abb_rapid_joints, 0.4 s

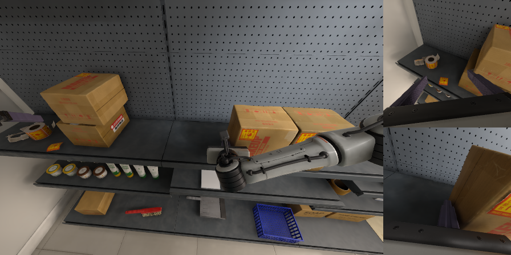R joints 89 23 -117 119 17 -93 -71, 544 -107 958, 87 -13 -47, -7 -99 14, 0. L joints 79 113 -79 113 64 -45 -128, 435 640 1083, 71 35 -61, 54 -82 16, 128. Torso joints 395. Base. Head 5 41. Camera 154 7 1372, 75 6 -66, 8 -100 0
T_ROB_R: MoveAbsJ [88.8,23.5,-117.0,118.7,17.4,-92.7,-71.0], vmax, fine, tool0;
T_ROB_R: g_MoveTo 0.0;
T_ROB_L: MoveAbsJ [79.0,112.7,-78.5,113.1,63.8,-44.7,-128.1], vmax, fine, tool0;
T_ROB_L: g_MoveTo 128.0;
Set_torso [394.8];
Set_base [0.0,0.0,0.0];
Set_head [4.6,41.2];

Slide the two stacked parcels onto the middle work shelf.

T_ROB_R: MoveAbsJ [92.2,40.3,-122.8,125.8,10.6,-84.6,-73.1], vmax, fine, tool0;
T_ROB_L: MoveAbsJ [76.6,108.5,-93.8,96.3,54.0,-9.0,-131.4], vmax, fine, tool0;
Set_head [4.5,41.1];
